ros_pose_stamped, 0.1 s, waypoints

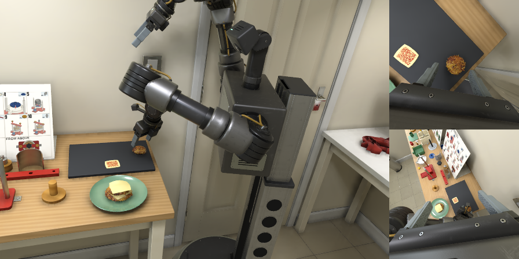R 466 -11 514, 62 4 -78, 10 -100 2, 110. L 445 -68 76, 30 -26 -92, -65 -76 0, 72. Base. Camera 302 1105 778, -6 -88 -47, -99 0 11
right_pose: {position: {x: 0.4658, y: -0.0107, z: 0.5142}, orientation: {x: -0.943, y: -0.049, z: -0.328, w: 0.004}}
right_gripper: {position: 0.1100}
left_pose: {position: {x: 0.4445, y: -0.0676, z: 0.0758}, orientation: {x: 0.919, y: -0.339, z: 0.188, w: 0.071}}
left_gripper: {position: 0.0717}
base: {forward: 0.0000, left: 0.0000, turn_left: 0.000}

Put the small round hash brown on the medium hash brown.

right_pose: {position: {x: 0.4662, y: -0.0097, z: 0.5136}, orientation: {x: -0.945, y: -0.051, z: -0.322, w: 0.005}}
left_pose: {position: {x: 0.4430, y: -0.0752, z: 0.0761}, orientation: {x: 0.914, y: -0.350, z: 0.190, w: 0.075}}
base: {forward: 0.0001, left: 0.0000, turn_left: 0.001}
